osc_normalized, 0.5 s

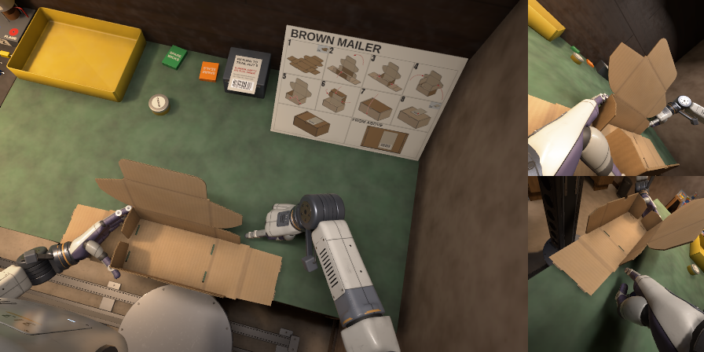R 393 -314 923, 4 -26 -97, -13 96 -26, 0, tips 27 83 87, 27 144 97, 5 41 64, -10 38 59, -21 37 54. L 274 55 931, 0 -100 -8, -100 0 -1, 96, tips 5 30 113, 26 -138 103, 5 -143 112, -16 -136 107, -31 -124 84. Base. Camera 208 -292 1871, 32 7 -94, 25 -97 1

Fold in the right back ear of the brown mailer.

[-0.180, 0.164, -0.112, 0.008, 0.008, -0.116, 1.00, 0.000, 0.000, 0.000, 0.000, 0.000, 0.000, 0.000, 0.000, 0.000, 0.000, 0.000, 0.000, 0.000, 0.000, 0.000, 0.000, 0.000, 0.000, 0.000, 0.000, 0.000, -1.00, 0.000, 0.000, 0.000, 0.000, 0.000, 0.000, 0.000, 0.000, 0.000, 0.000, 0.000, 0.000, 0.000, 0.000, 0.000, 0.000, 0.000, 0.000]
